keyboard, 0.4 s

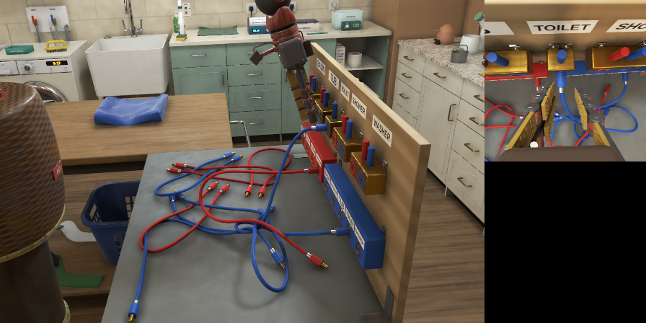R 149 367 1015, 31 95 -9, 5 -10 -99, 31. Base. Camera 664, -2 44 90, 100 4 0

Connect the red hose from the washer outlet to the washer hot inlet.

> a9 r4 s58 i2 e10 j4
